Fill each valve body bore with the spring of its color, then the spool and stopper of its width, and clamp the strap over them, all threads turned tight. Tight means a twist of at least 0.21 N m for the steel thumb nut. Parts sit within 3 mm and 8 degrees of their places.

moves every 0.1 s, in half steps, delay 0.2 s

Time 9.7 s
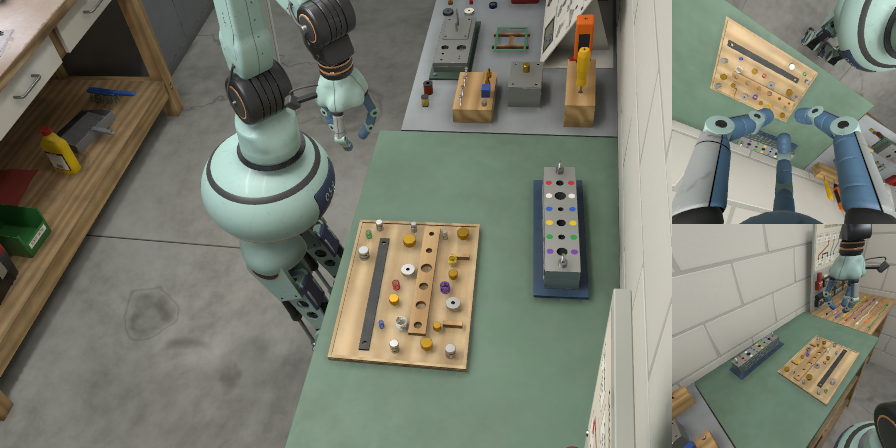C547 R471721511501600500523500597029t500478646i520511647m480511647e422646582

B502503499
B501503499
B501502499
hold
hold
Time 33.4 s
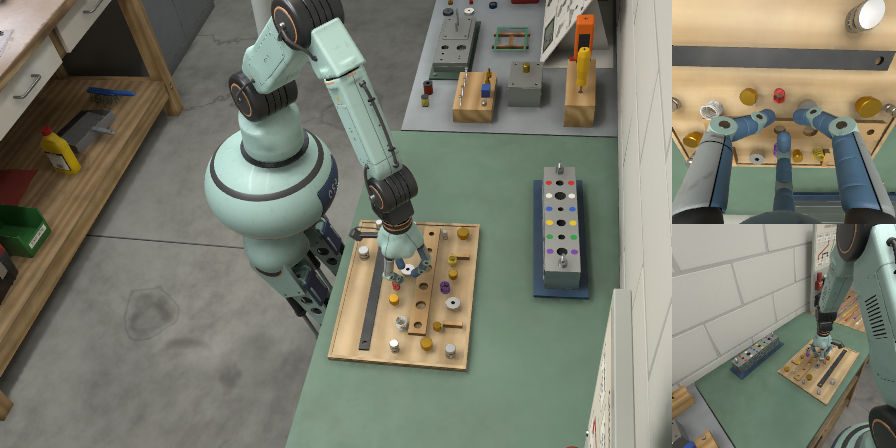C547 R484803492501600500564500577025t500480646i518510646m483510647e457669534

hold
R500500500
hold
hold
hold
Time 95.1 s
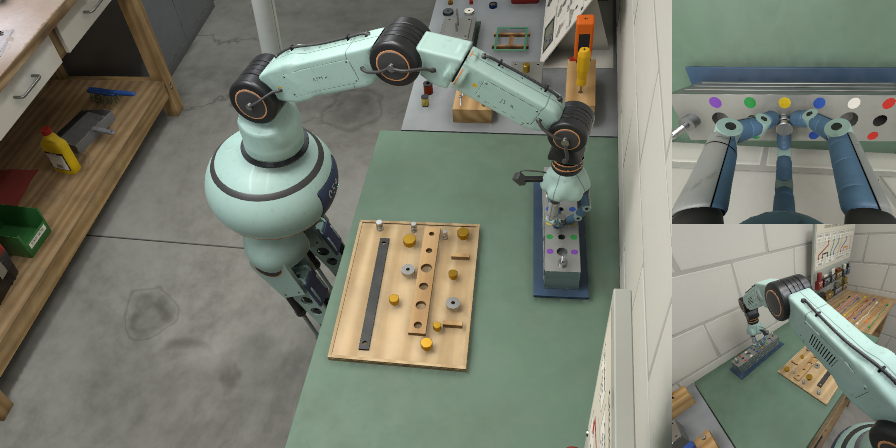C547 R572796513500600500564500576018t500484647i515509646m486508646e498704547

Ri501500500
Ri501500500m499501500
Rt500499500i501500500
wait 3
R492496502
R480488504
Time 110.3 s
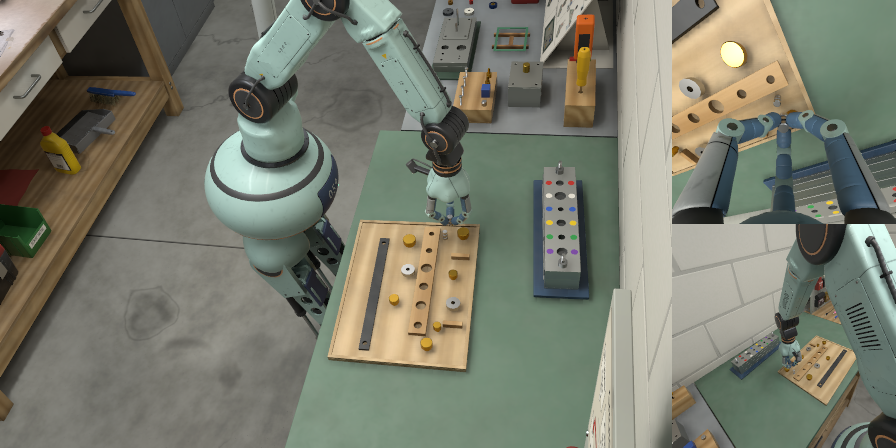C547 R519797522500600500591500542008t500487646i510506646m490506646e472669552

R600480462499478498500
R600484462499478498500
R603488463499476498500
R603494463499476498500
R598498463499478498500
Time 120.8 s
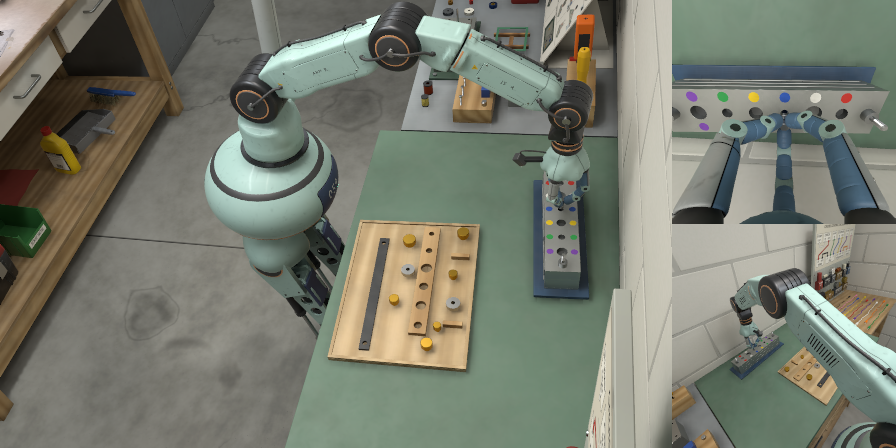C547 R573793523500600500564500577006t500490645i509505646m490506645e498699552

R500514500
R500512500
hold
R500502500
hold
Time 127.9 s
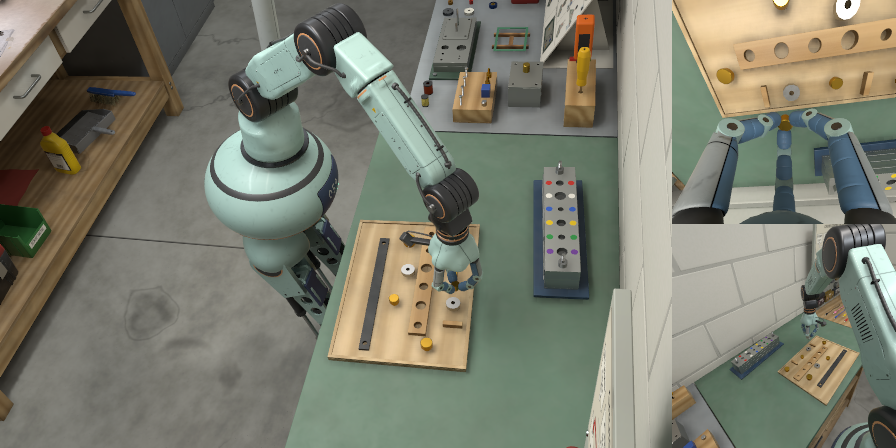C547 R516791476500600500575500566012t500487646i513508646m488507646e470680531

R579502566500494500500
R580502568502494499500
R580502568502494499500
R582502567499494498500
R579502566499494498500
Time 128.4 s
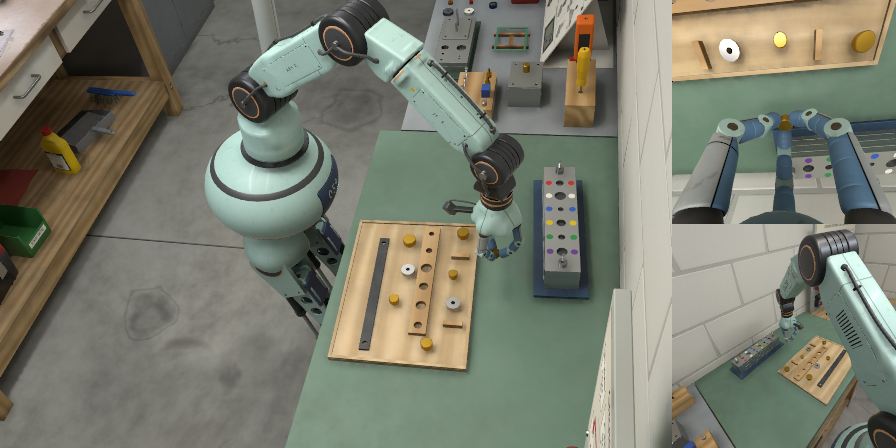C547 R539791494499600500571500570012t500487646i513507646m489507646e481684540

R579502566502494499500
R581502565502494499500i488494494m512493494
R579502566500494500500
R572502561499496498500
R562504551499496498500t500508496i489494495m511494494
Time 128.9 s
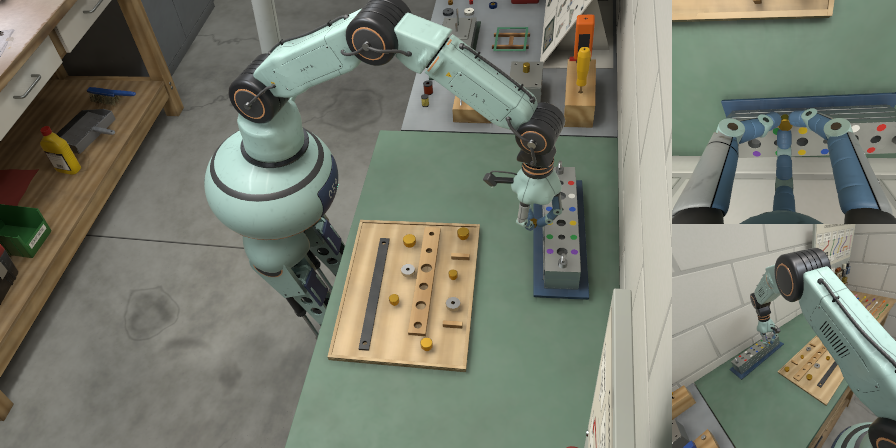C547 R561791512499600500567500574012t500487646i513508646m489507646e492693548

R541506534502496499500i490494495
R526508522502496499500t500507496i490495495m510494494
R512506509m510495495
Rt500507497
Rt500508496i489494494m511494494
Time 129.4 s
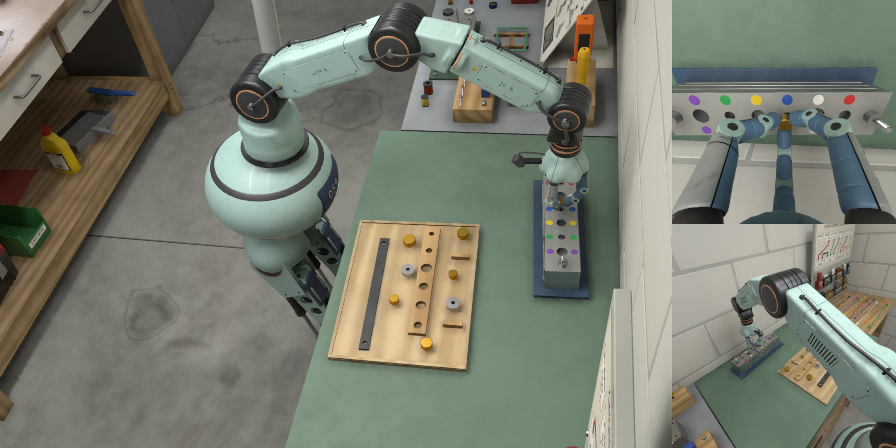C547 R573793523500600500565500576012t500487646i514508646m489507646e498700552

hold
hold
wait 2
R500504500
R500510500
R500512500
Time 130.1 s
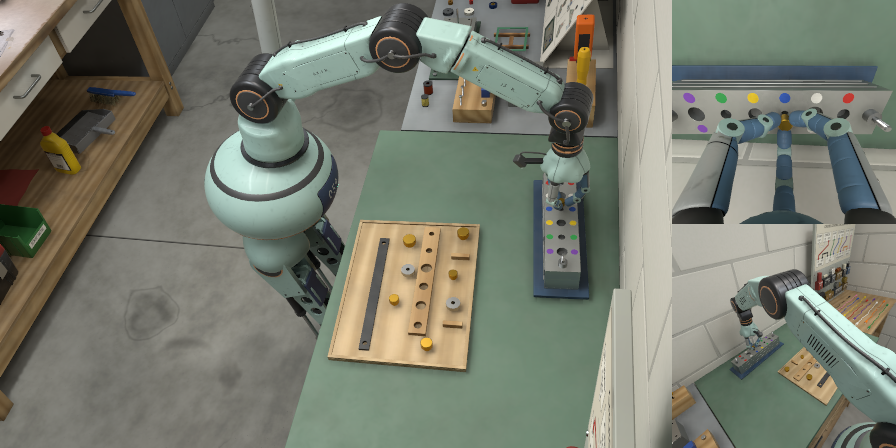C547 R573793523500600500565500576012t500487646i513508646m489507646e498700552

R500512500
R500508500
R500506500
hold
hold
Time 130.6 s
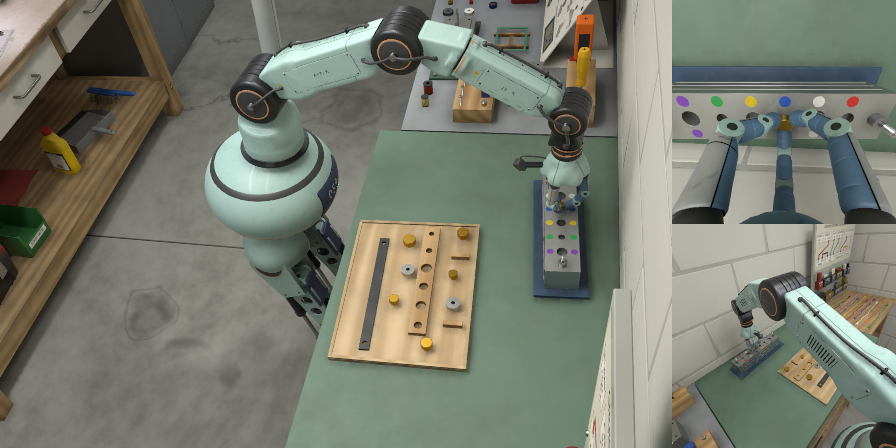C547 R573796523500600501565500576012t500487646i513508646m489507646e498701552

hold
R502500499t500504498i494497497m506497497
Rt500501500i499500500m501500500
Rt500498500i502501500m498501500
Rt500496500i503502500m497502500
Rt500496500i503502500m497502500
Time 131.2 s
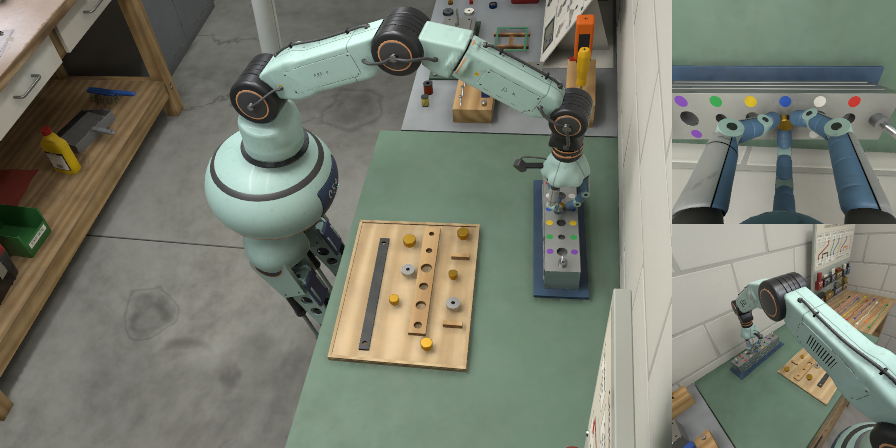C547 R574796522500600500565500576015t500486646i515508647m487508647e499701552

Rt500497500m496502500
Rt500497500
hold
hold
hold
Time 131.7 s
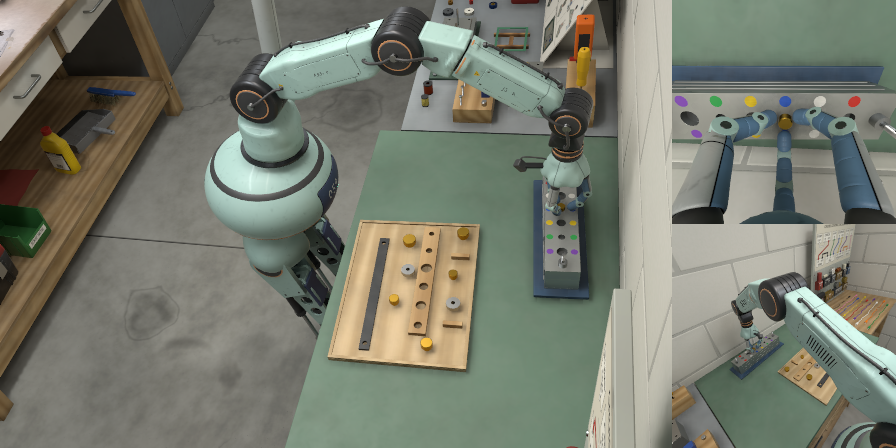C547 R574796522500600500565500576025t500480646i518510647m483510647e499701552

Rt500499501
hold
R498492501
R496474500
R477464499500496500500
R444464501500490500500
R417480502500486500500
R403504502500482500500
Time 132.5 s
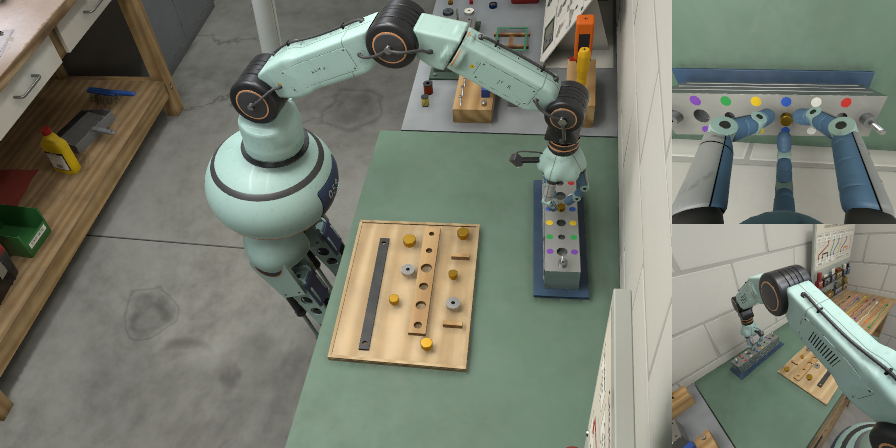C547 R568790523500600500562500579025t500479647i518510647m483510647e494692552

R399526502501478502500
R400534500501476502500
R402536500501476502500
R401538501501476502500
R408538502500478500500
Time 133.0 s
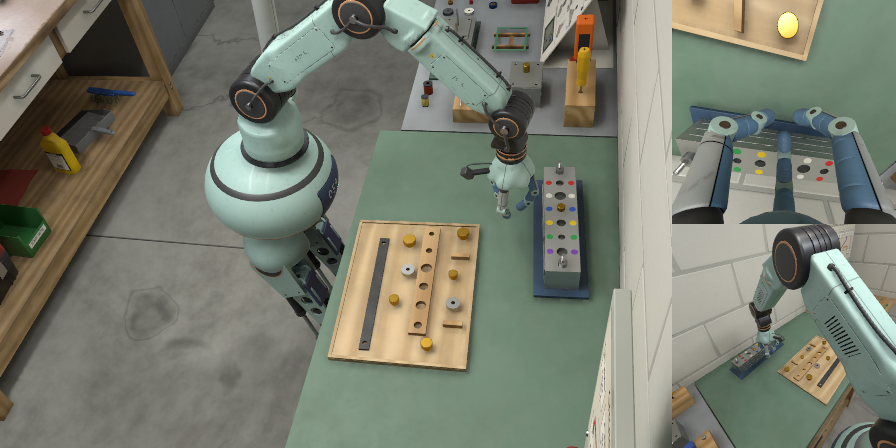C547 R541796523501600500545499589025t500479647i518510647m483510647e482677552

R417534502500478500500
R437524502499480503500
R457516500499482503500
R478510501500488500500
R491504500
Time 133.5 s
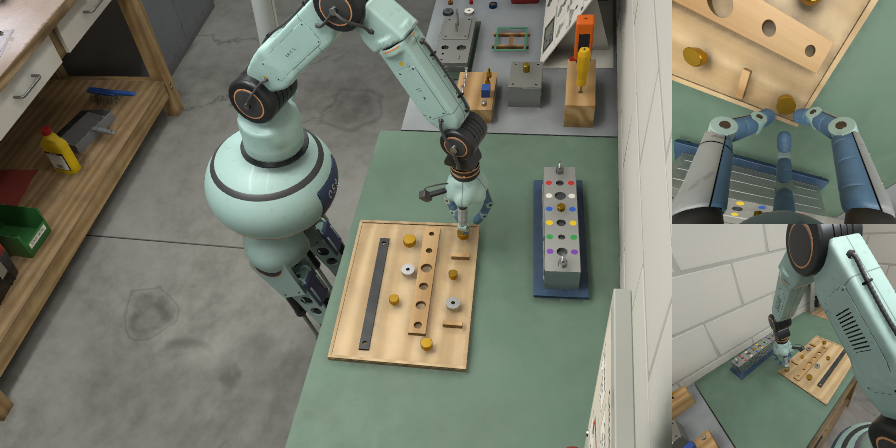C547 R522804523500600500527500596025t500479647i518510647m483510647e476673551

hold
hold
hold
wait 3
R500508500t500495500i505503500m495503500
R500516500
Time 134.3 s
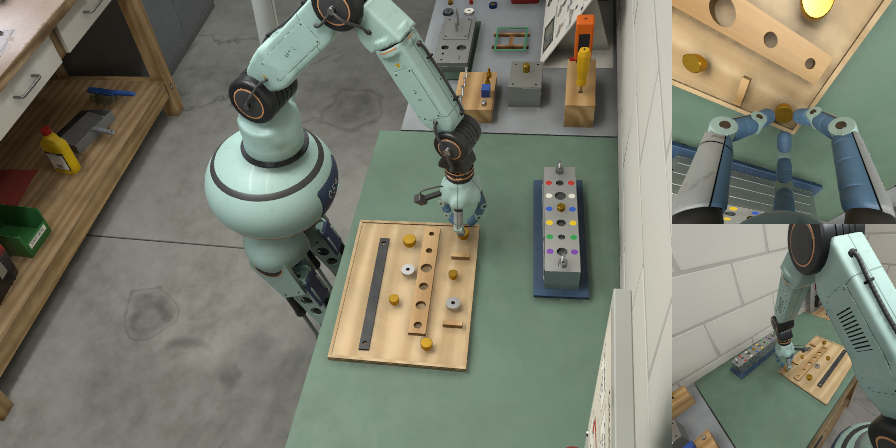C547 R520804524500600500525500597025t500479647i518510647m483510647e476672551

R500524500m496502500
R500526500
R502522499
R500514500
R500508500
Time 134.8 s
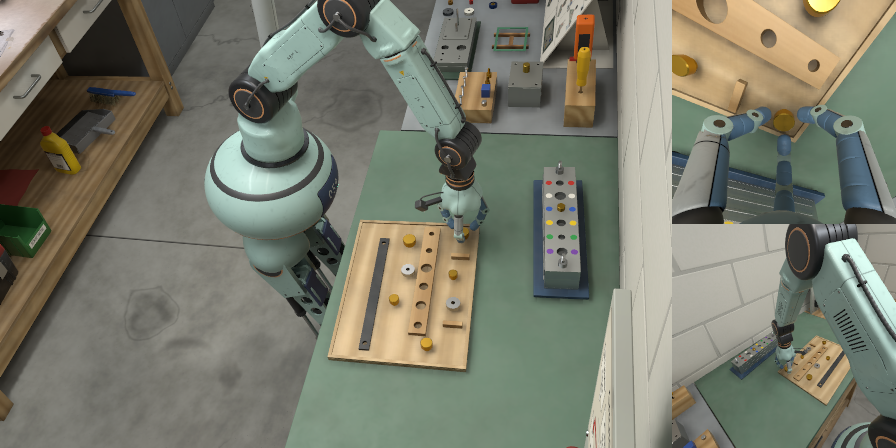C547 R521810523500600500525500597036t500475647i523513647m478513647e479676549

hold
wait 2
Rt500506500i495497500m505497500
R500502500
Rt500506500m505497500
Rt500503499i497498499m503498499
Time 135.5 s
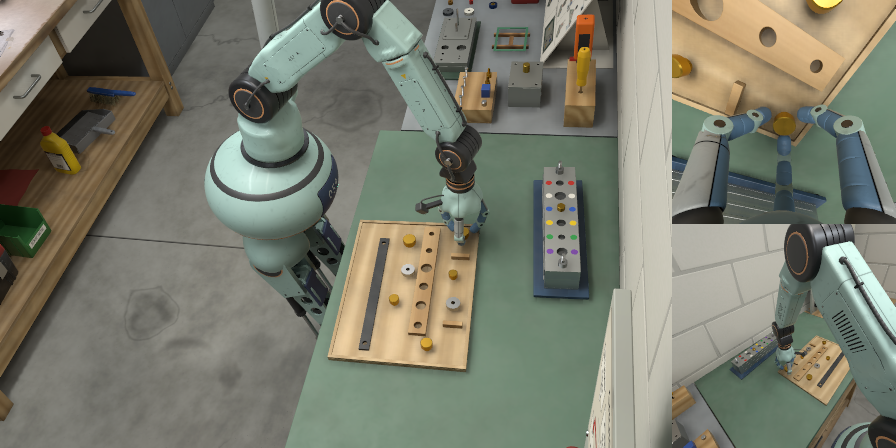C547 R521811523500600500525500597031t500478647i521512647m480512647e479676549

Rt500506497i493496497m507496497
R502498499
R509488495m507496497
R523478488501504502500t500505498
R545466474501510502500t500506498i493496497m507495496
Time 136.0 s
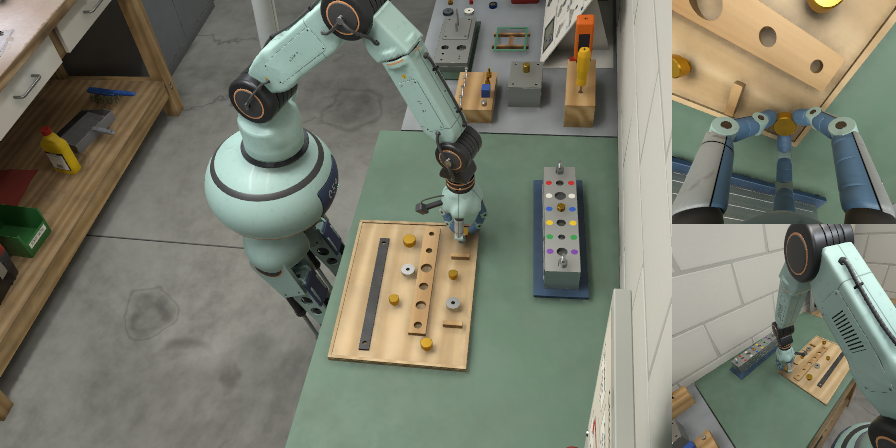C547 R521811523500600500525500597023t500482646i517510646m483510647e479676549

R566456458500516500500i492496497m508494496
R576452452500520500500t500507498i491495496m509494496
R580452450498522501500t500508497
R582458449498524501500
R585466447499524498500t500506497i492496496m508495496
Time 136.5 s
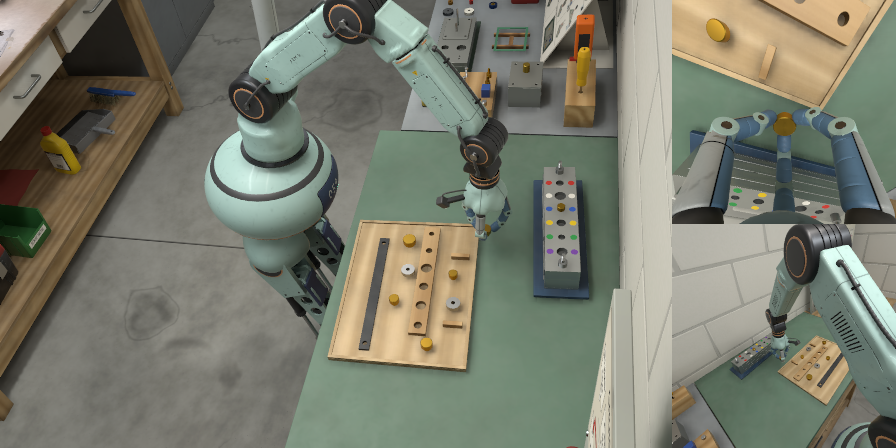C547 R536800514499600501537500593022t500482647i517510646m483510646e482680547

R588478444499524498500i493496497m507495497
R586486445499524498500t500505498i494497498m506496497
R582494449499524498500
R570500458499522498500m507496497
R547506470499520498500
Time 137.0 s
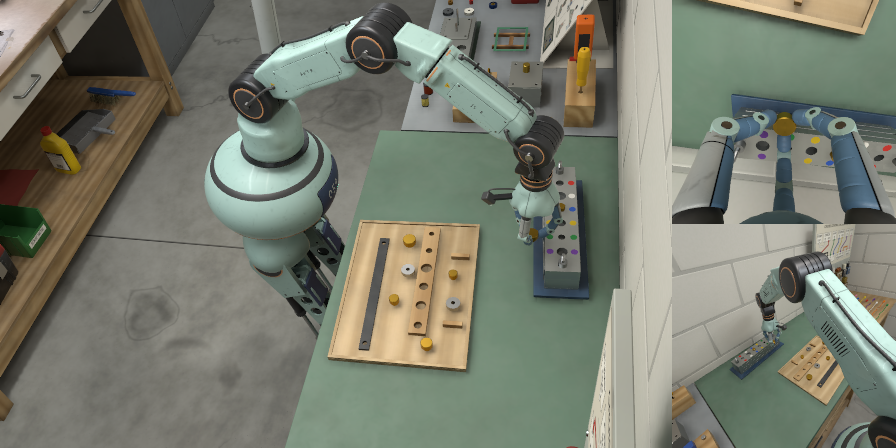C547 R559793499499600501557500582023t500482647i517510646m483510647e492700540

R531506481499516498500
R516504491499510498500
Rt500504498i495497497m505496497
hold
Ri495497498
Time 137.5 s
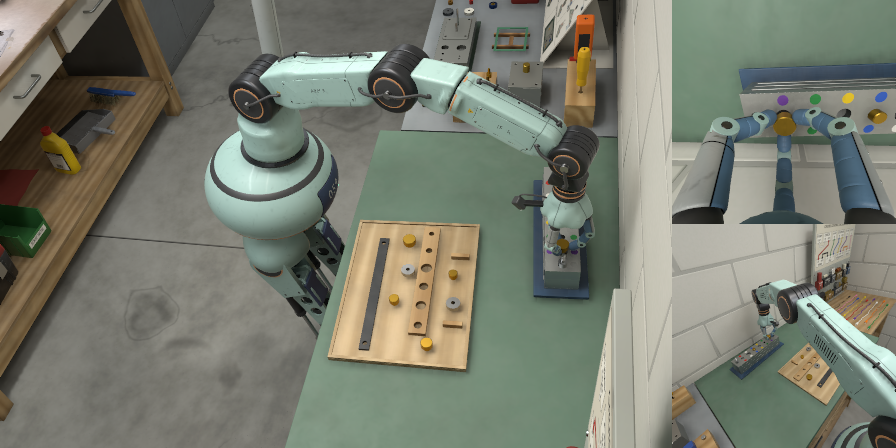C547 R568794493499600501568500573023t500482647i517510647m483510647e496712537

Rt500506498i493496497m508495497
Rt500508497i491495496m510494496
Ri490494495m511494495
Ri491495496m510494495
Rt500507497i492496496m509495496
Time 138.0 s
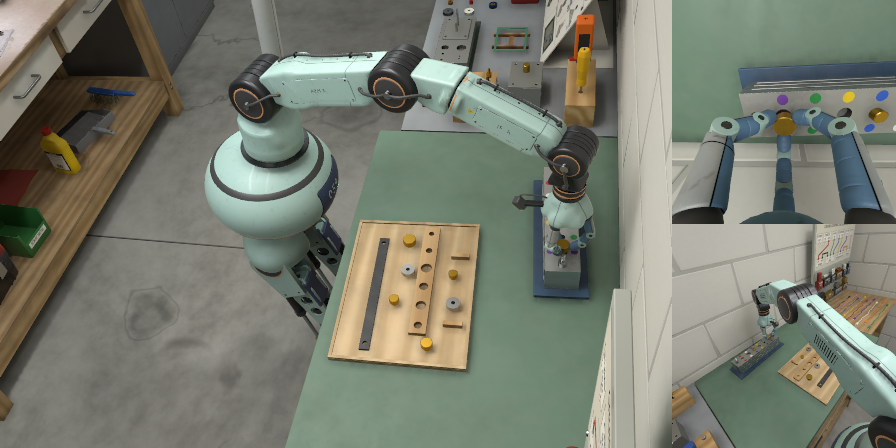C547 R568794493500600500568500573022t500482647i517510646m483510646e496712537

Rt500506497m508495496
Rt500506498i493496497m507495497
R499502498
R499506498m508495496
R499508498
R500508500t500505498i494497498m507496497
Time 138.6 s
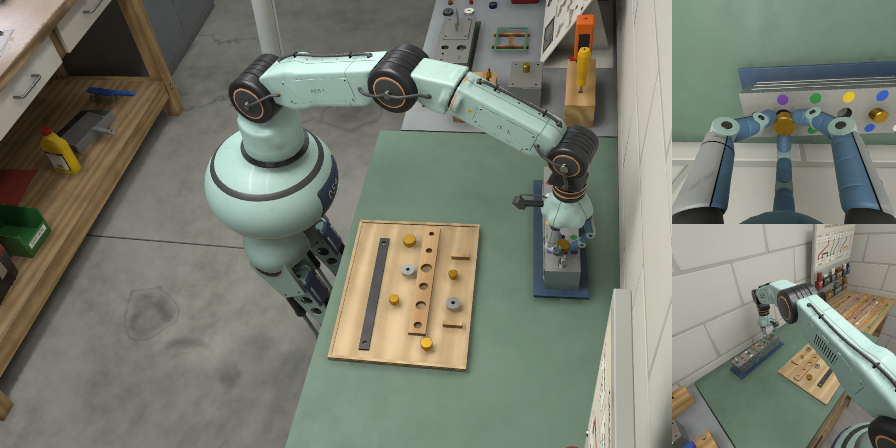C547 R568794493500600500568500573023t500482647i517510646m483510647e496712537

Ri495498498m506496497
R500502500t500504498m505497498
Ri495498498
hold
R500500500
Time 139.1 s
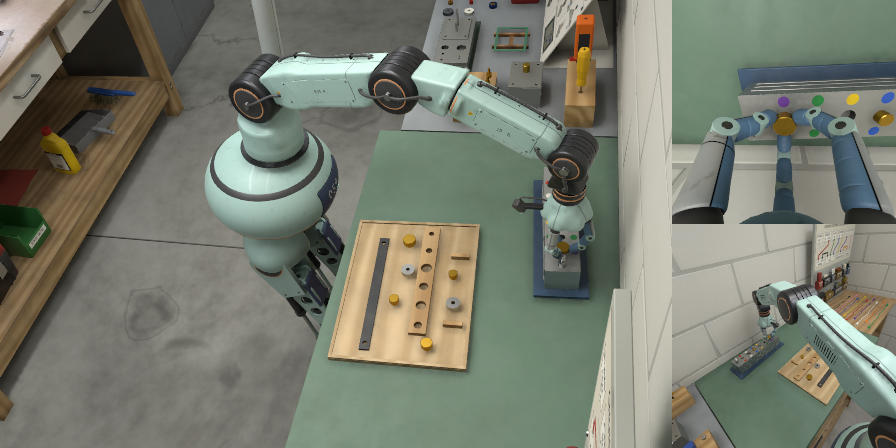C547 R568796493500600500568500573023t500481647i517510646m483510647e496713536

Rm506496497
Ri496498498m505497498
Rt500501499i499499499m502499499
R500500500t500499500i501501500m499501500
Rt500497500i503502500m497502500
Rt500495500i504503500m496502500
Ri503502500
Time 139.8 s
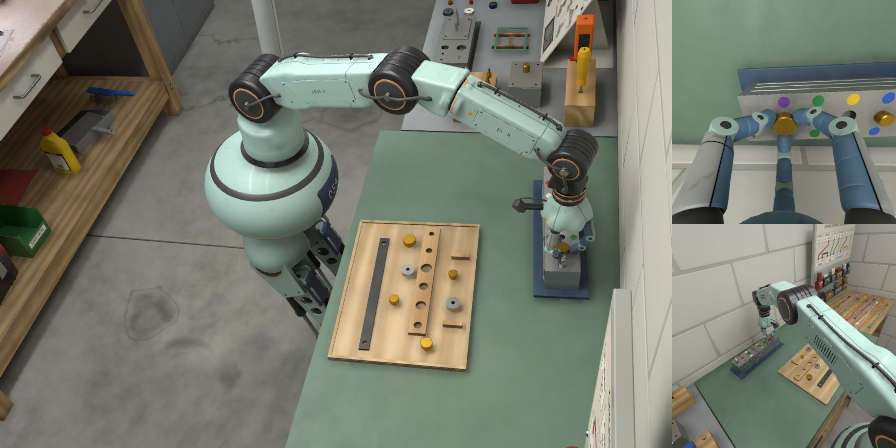C547 R568796493500600500568500573026t500480647i518511647m482511647e496713536

Rt500497500i501501500
hold
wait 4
R500498500
R497484499
R487468498
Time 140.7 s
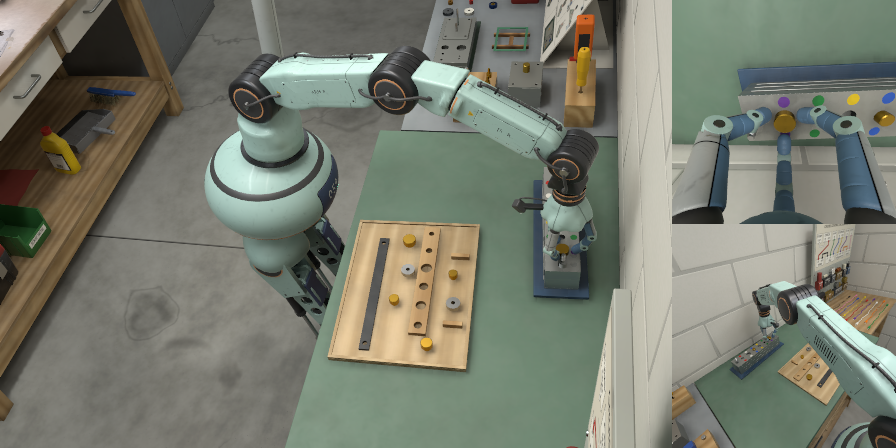C547 R568796493500600500568500573034t500475647i521513646m478513647e496713536

R456460494
R425464491
R406480490500498500500
R399500486
R398512487
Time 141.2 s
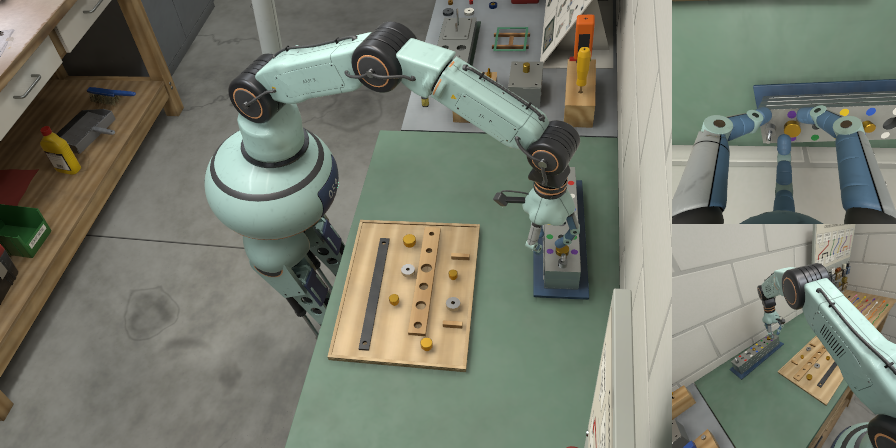C547 R554788491500600500567500574034t500475647i521513646m478513647e487694537

R398516487501498502500
R395520486
R397522485
R399522486500498500500
R398524487
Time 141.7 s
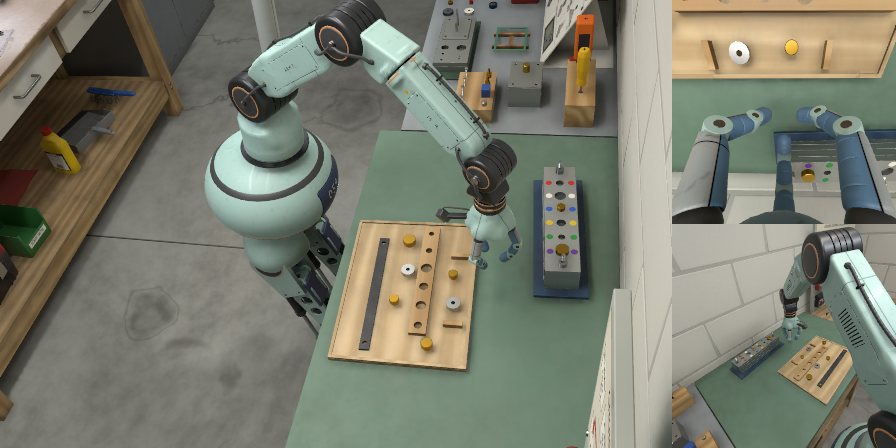C547 R526793488500600500567500575034t500475647i521513646m478513647e474680536

R398524487499498503500
R399524486499498503500
R399524486501498502500
R400524488501498502500
R410522489
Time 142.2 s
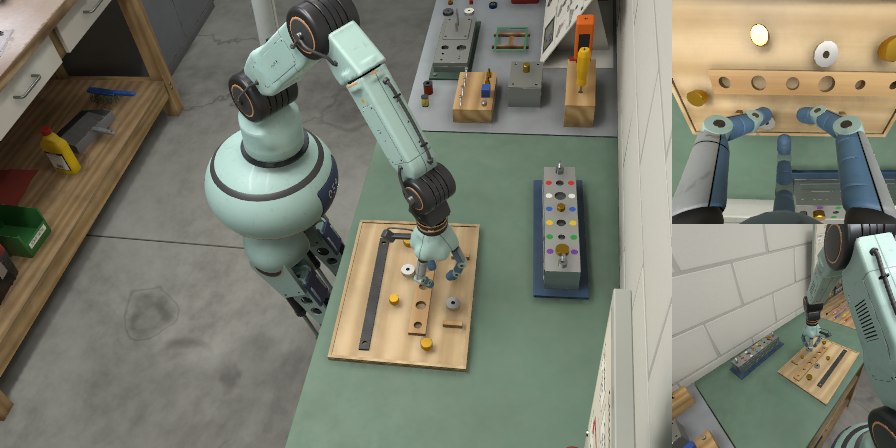C547 R498799484500600500565500576034t500475647i521513646m478513647e463674532

R422518490500498500500
R446514493
R466510496
R486504499
hold
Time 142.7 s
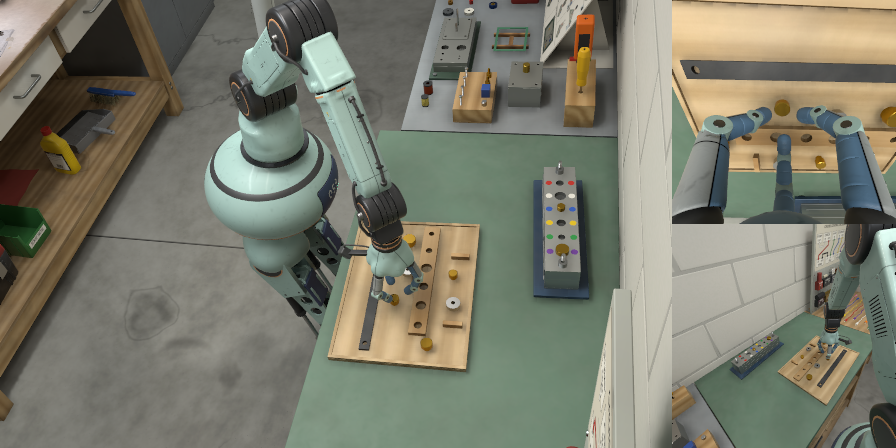C547 R480804482500600500564500577034t500475647i521513646m478513647e455672528

R500500500
hold
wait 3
R500506500t500502499i498498499m504498498
R500514500t500506498i493495497m508495497
R499524498t500502499i498499499m502498499
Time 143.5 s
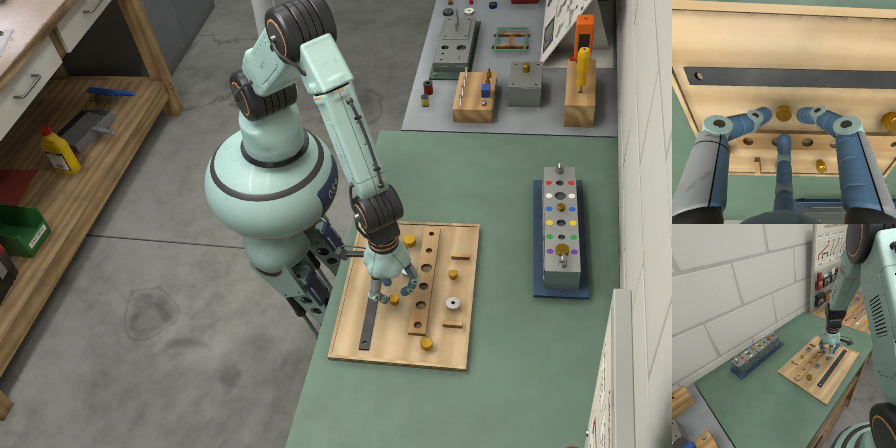C547 R479804482500600500564500577033t500476646i521513646m479512646e455672528

R501528497t500503499i496498499m504497499
R502522499t500497502i503502502m496502502
R500514500
Rt500498501
R500502500
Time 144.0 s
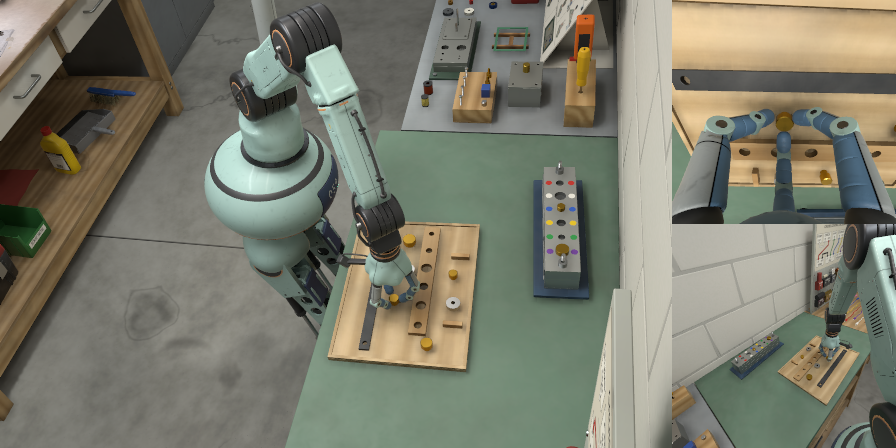C547 R479810482500600500564500577029t500477647i519511646m481511646e457676525

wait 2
R500502500t500505500i496497500m505497500
hold
R500502500t500505500i496497500m505497500
Rt500501499i498499499m502499499
Rt500505498i493496497m507496497
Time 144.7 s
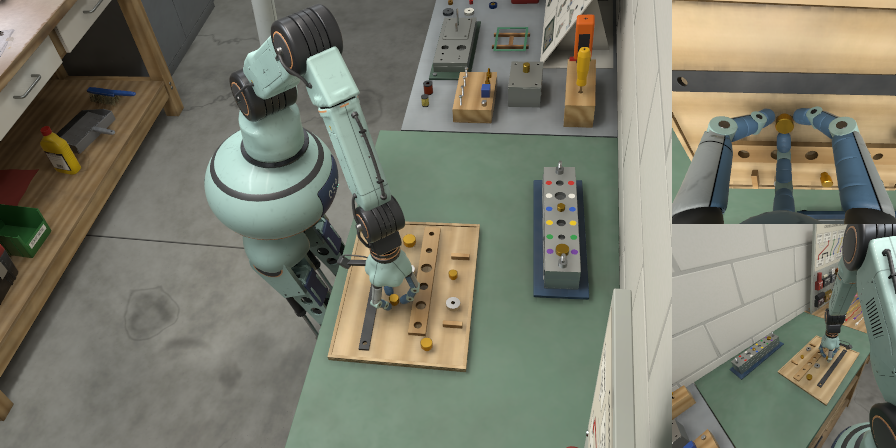C547 R479811482500600500564500577022t500481647i517510647m483509647e457676525

R501498502t500510496i487493494m513493493
R507488505t500512494i484491491m516491490
R520476512m515492491
R546472530
R569474544500498500500t500511495
R583478553m514492492
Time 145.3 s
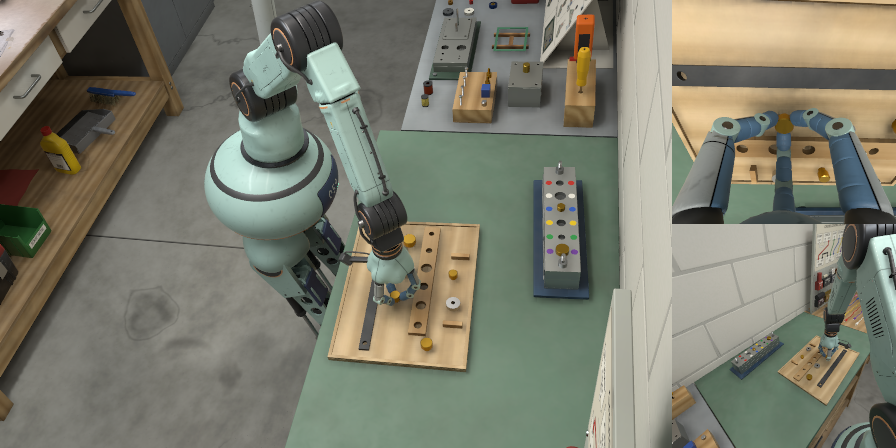C547 R483807484500600500564500577017t500484645i515508646m486508645e459674529

R587480555
R589482554500498500500
R586482554
R586482554
R587482555
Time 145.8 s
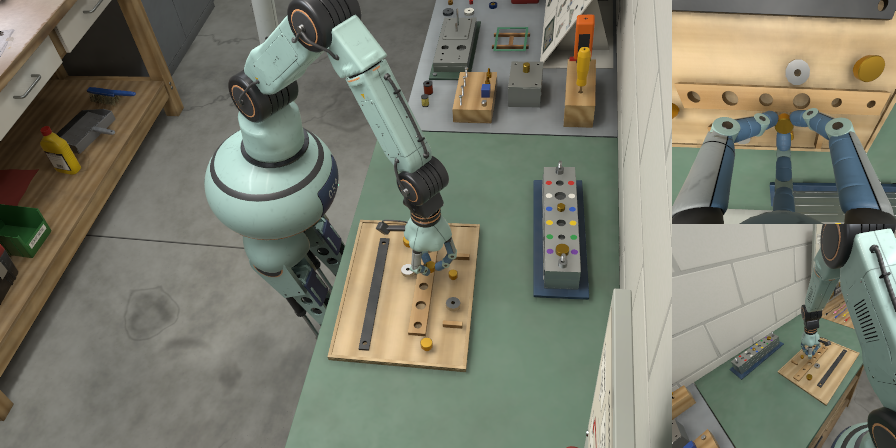C547 R505802498500600500563501578017t500484645i514508646m486507645e469673539

R587484555500498500500
R586484554
R586484554
R584482555502498499500
R587484555
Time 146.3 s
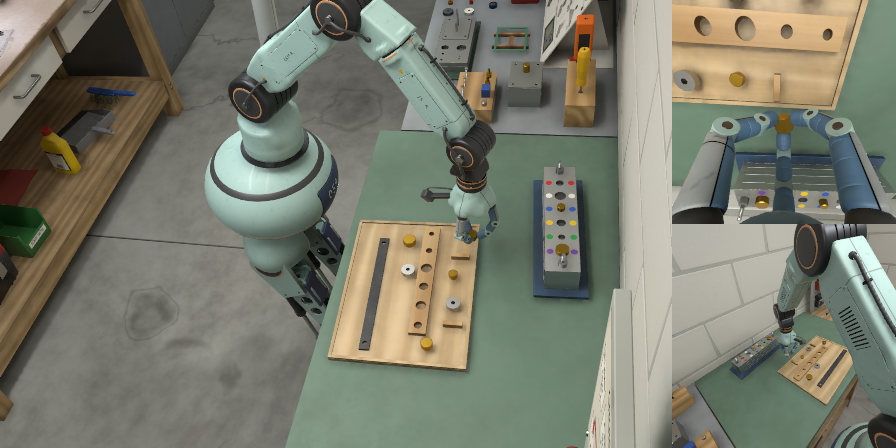C547 R529797513499600499562501578017t500484645i514508646m486507645e478675548

R589486556
R587490555499498498500
R586490554
R586494554
R587498555
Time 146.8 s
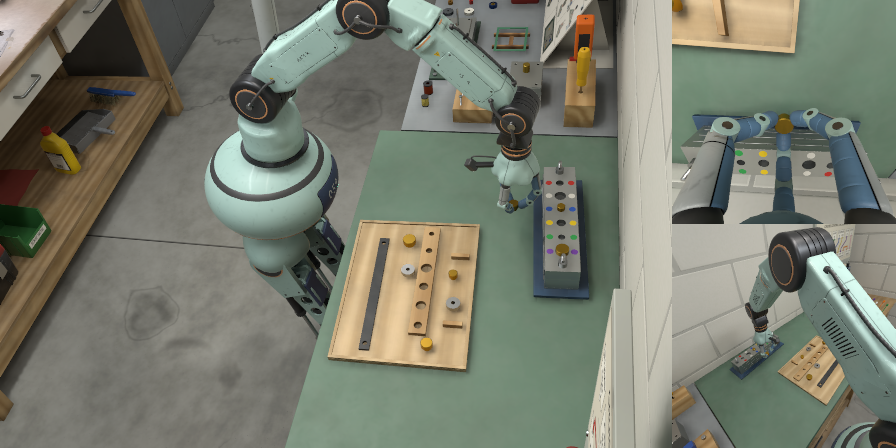C547 R553793528499600499561501579017t500484645i514508646m486507645e488683556

R579500550502498499500
R567502544
R546506530
R527508517
R514506509
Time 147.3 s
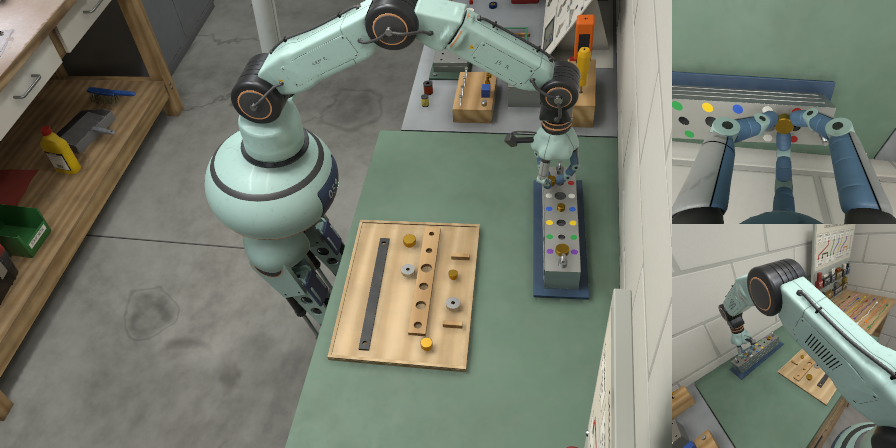C547 R574793541499600500560500580017t500484645i514508646m486507645e499695561

hold
hold
hold
hold
Ri486491492m514493493
hold
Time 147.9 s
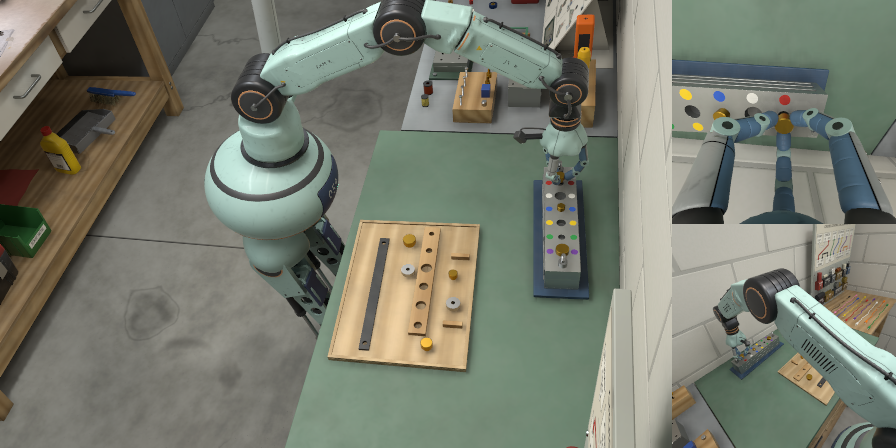C547 R577794543500600500560500580017t500484645i514508646m486507645e500697562

hold
R502504499
R502508499
R500510500
R500508500
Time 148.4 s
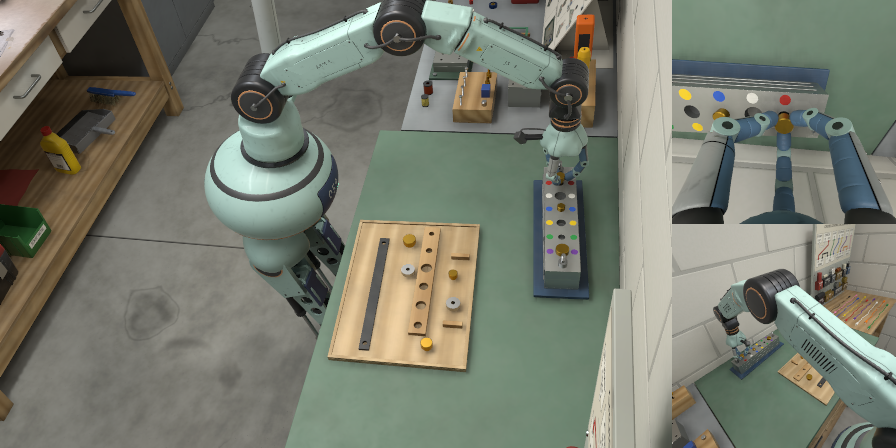C547 R577795543500600500560500580017t500484645i515508646m486508646e500698562

R500506500
R500504500
hold
hold
hold
